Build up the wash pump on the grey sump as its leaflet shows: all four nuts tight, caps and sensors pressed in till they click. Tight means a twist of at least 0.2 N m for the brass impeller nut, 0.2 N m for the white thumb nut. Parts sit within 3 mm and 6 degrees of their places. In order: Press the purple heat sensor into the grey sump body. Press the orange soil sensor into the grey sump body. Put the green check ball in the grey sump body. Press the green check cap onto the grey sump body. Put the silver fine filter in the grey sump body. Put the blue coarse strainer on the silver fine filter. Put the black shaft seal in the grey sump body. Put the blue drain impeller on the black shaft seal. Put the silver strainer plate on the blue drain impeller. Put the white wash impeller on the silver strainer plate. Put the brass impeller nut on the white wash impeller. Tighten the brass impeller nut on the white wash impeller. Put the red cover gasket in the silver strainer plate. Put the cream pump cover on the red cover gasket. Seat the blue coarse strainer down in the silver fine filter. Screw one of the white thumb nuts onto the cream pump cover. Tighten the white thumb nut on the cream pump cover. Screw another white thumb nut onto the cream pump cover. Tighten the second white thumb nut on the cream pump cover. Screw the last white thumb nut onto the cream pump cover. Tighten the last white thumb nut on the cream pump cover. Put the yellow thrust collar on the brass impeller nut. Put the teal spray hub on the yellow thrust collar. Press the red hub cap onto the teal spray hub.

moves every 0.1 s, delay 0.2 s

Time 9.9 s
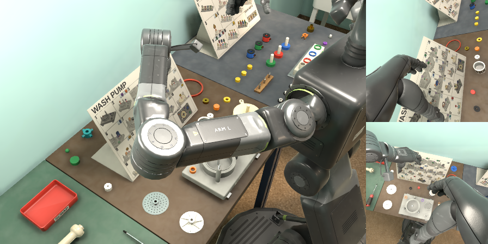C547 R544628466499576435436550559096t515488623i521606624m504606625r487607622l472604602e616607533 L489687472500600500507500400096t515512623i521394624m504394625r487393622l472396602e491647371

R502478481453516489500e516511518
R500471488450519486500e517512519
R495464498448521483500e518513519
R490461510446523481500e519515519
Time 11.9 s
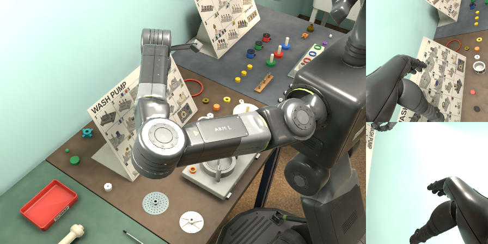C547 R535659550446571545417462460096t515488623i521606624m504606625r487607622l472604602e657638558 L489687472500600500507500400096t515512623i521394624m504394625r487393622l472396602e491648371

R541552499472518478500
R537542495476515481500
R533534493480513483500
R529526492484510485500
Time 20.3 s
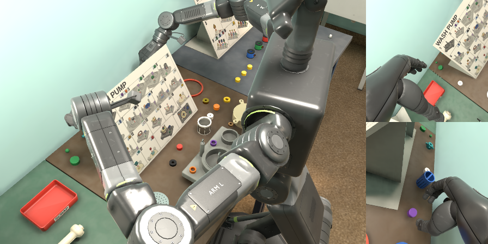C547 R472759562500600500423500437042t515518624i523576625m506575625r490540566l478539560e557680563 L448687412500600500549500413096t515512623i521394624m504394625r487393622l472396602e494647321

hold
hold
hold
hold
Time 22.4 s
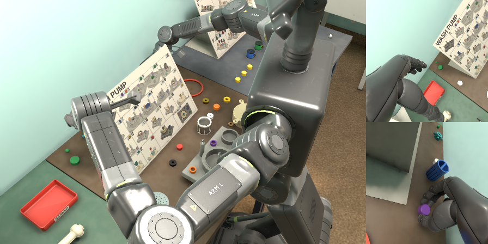C547 R472772561500600500423500436019t515527625i524561626m506562626r490540566l479539560e554688559 L448687412500600500549500413096t515512623i521394624m504394625r487393622l472396602e494647321

Rt502519494i498490497m499493497r500500497
Rr500500497l501501497
Ri498489496r500500497
R501496500r500500497l500500498
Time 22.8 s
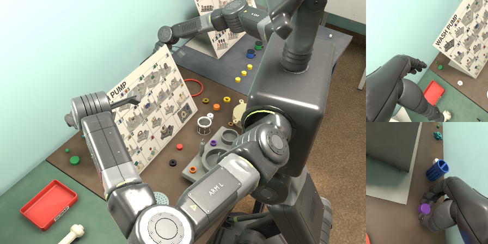C547 R472772561500600500423500436016t515531624i524561626m506562625r490540563l479539556e554688559 L448687412500600500549500413096t515512623i521394624m504394625r487393622l472396602e494647321

R501493500r500500497l500500498
R501489500
R501487500r500501497l500501498
R500485500
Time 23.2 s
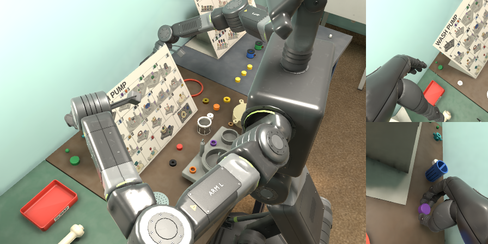C547 R472770561500600500423500436016t515530624i524561626m506562625r490540559l479540554e554687560 L448687412500600500549500413096t515512623i521394624m504394625r487393622l472396602e494647321

R501486499499500500500e501490504
R501490499r500501499l500501499
hold
hold
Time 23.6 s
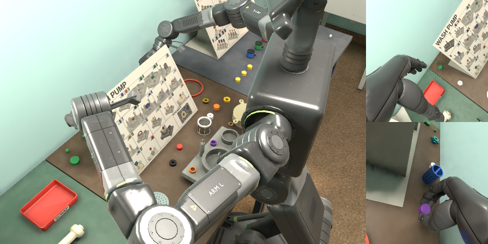C547 R472765561500600500423500436016t514530624i524561626m506562625r490541557l478541552e555683562 L448687412500600500549500413096t515512623i521394624m504394625r487393622l472396602e494648321

Rr499501499l500501499
R501497499
R501484500
R500468500
R500454500
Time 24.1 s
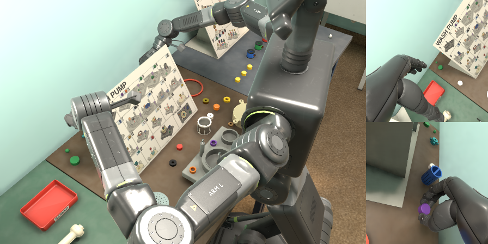C547 R472763561500600499423500436016t514530624i524561626m506562625r489542556l478542551e556682562 L448687412500600500549500413096t515512623i521394624m504394625r487393622l472396602e494648321

R501447499
R501442500e510472507
R501441499e510470505
R501442499
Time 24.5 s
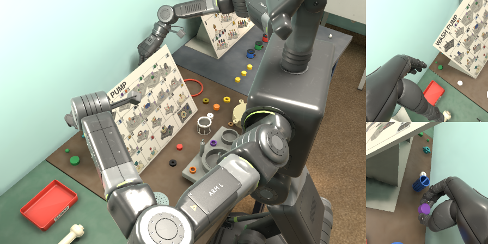C547 R472743561500600500423500436016t514530624i524561626m506562625r489542556l478542551e561672565 L448687412500600500549500413096t515512623i521394624m504394625r487393622l472396602e494648321

R501443499
R501442500
R501441499e502477500
R501442499e500478499
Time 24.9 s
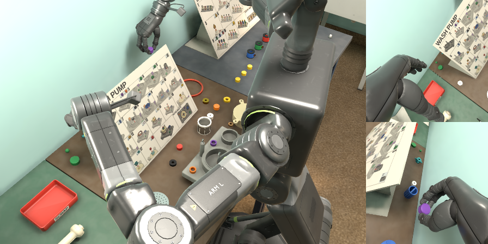C547 R472719561500600500423500436016t514530624i524561626m506562625r489542556l478542551e564663567 L448687412500600500549500413096t515512623i521394624m504394625r487393622l472396602e494647321

R501442499e498479498
R501442497500499500500e496479497
R502444493500498500500e497479496
R506453480500497500500e502482497
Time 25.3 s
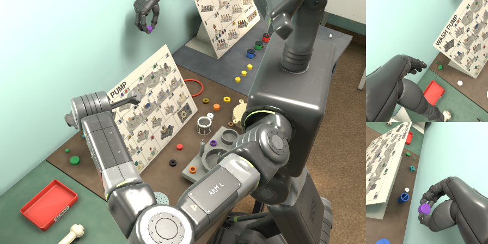C547 R472696561500600500423500436016t514530624i524561626m506562625r489542556l478542551e564654566 L448687412500600500549500413096t515512623i521394624m504394625r487393622l472396602e494647321

R509464466500497500500
R512485454499497500500
R513502449499497500500
R514513447499497500500t503518494i497488496m500492497r500501500
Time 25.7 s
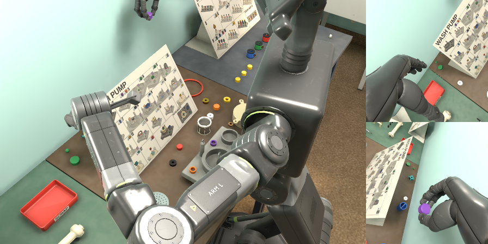C547 R475682549499600499426499433016t514530624i524561626m506562625r489542556l478542551e566648566 L448687412500600500549500413096t515512623i521394624m504394625r487393622l472396602e494648321

R513516447499497500500t503520493e507501502
R513517446499497500500t504521493i497487495m500491496
R513517446499497500500t504522493i498486495
R513517447499497500500t504524491i498484494m500489495
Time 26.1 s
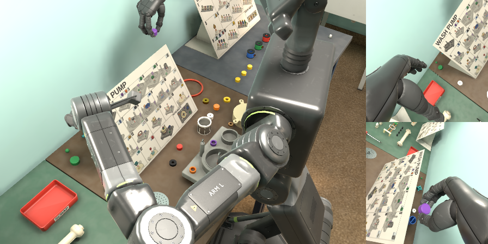C547 R480688527500600499429499430016t515531624i523561626m506562625r490543556l478542551e569649566 L448687412500600500549500413096t515512623i521394624m504394625r487393622l472396602e494647322

R513516447499497500500
R513516447499497500500t503524491i497485494m500490496e488494496
R513517447499497500500
R513516448499497500500
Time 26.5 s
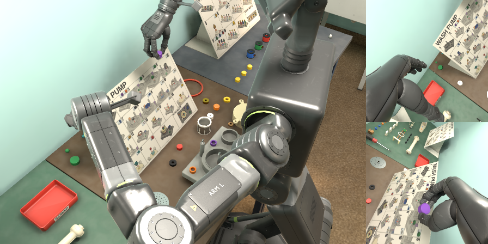C547 R485695506500600498432499427015t515531624i525560626m506561625r490543556l478542551e566649566 L448687412500600500549500413096t515512623i521394624m504394625r487393622l472396602e494647321

R513516448499497500500
R514517447499497500500
R513517448499497500500e468492485
R513517447499497500500
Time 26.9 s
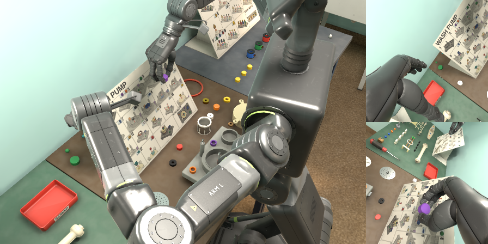C547 R490702484500600497435498424015t515531624i525560626m506561625r490543556l478542551e556647562 L448687412500600500549500413096t515512623i521394624m504394625r487393622l472396602e494647321

R513516447499497501500
R514517448499497501500
R514517448499497500500
R513518450499497500500
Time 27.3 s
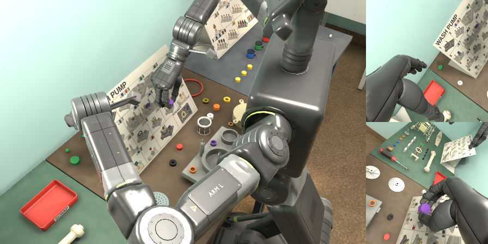C547 R495710462500600497439498421015t515531624i525560626m506561625r490543556l478542551e540644553 L448687412500600500549500413096t515512623i521394624m504394625r487393622l472396602e494648322

R512519453499497500500
R510523463
R507525474
R505525487e486522489
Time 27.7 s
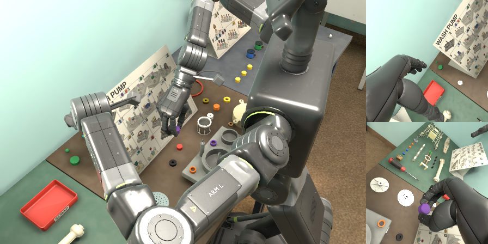C547 R499718443501600496442497419015t515531624i525560626m506561625r490543556l478542551e524650541 L448687412500600500549500413096t515512623i521394624m504394625r487393622l472396602e494648322

R503522497e493518494
R501513501500499501500
R501504501
hold
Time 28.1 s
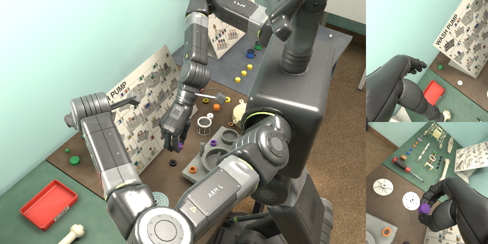C547 R500727440501600496442497419015t515531624i525560626m506561625r490543556l478542551e520657537 L448687412500600500549500413096t515512623i521394624m504394625r487393622l472396602e494647322

hold
hold
B499500494
B498501484
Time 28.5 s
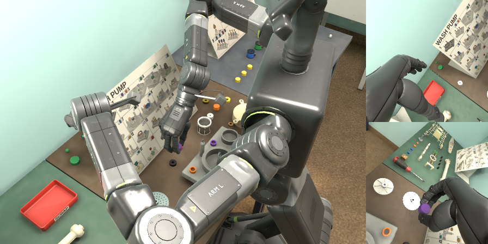C547 R500727440500600496442497418015t515531624i525560626m506561625r490543556l478542551e520657537 L448687412500600500549500413096t515512623i521394624m504394625r487393622l472396602e494647322

B497501471
B496501460
B495501450
B493502439
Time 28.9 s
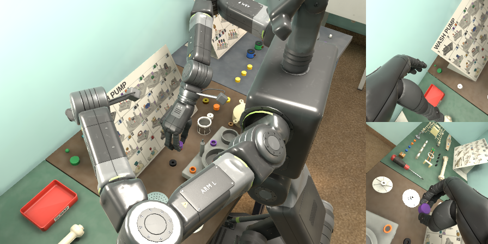C547 R502727444500600496437497423015t515531624i525560626m506561625r490543556l478542551e529657540 L447687420500600500543500410096t515512623i521394624m504394625r487393622l472396602e487648326

B492502432
B492503425
B492503421
B491503417
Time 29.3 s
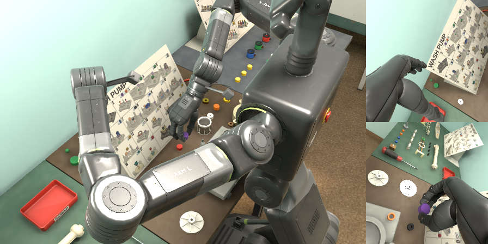C547 R507727454499600496423497436015t515531624i525560626m506561625r490543556l478542551e551657543 L449687440500600500525500403096t515512623i521394624m504394625r487393622l472396602e471647341

B491502416
B491503417
B491503419
B491503424
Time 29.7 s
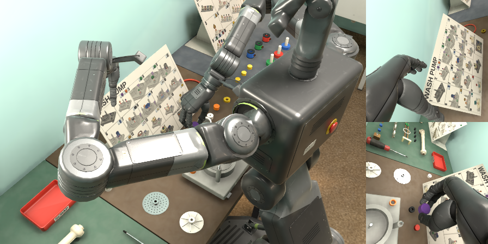C547 R516727465498600496410497456015t515531624i525560626m506561625r490543556l478542551e580657542 L457687466500600500502500400096t515512623i521394624m504394625r487393622l472396602e454647364

B492502431
B493502438
B495502447
B496501458
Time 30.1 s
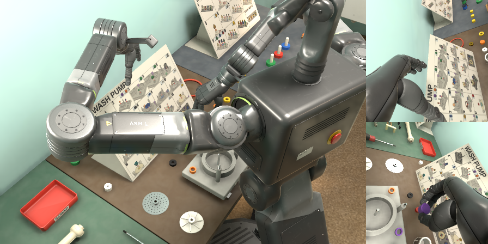C547 R526727473498600497403497474015t515531624i525560626m506561625r490543556l478542551e604657535 L468687485500600500482500402096t515512623i521394624m504394625r487393622l472396602e445647386

B497501470
Rt504524491i496484494 B498500481
hold
hold
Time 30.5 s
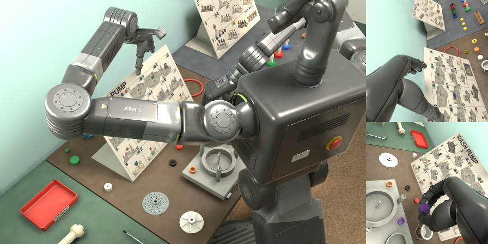C547 R531727476497600497401497484015t515531624i524560626m506561625r490543556l478542551e615657530 L475687494500600500472500404096t515512623i521394624m504394625r487393622l472396602e442647397

Rt503517495i498488496m500494498r500500499
hold
hold
R501513500m501493497
